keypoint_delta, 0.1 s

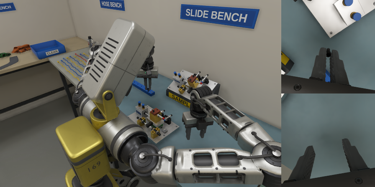R 197 572 516, 0 100 0, 99 0 12, 50. L 10 509 822, 0 100 1, -99 -1 16, 9. Base. Camera 659, -3 55 83, 100 6 0

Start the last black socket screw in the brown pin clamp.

R500500500500500500500500500 L516489443509500491492499503 B500500500
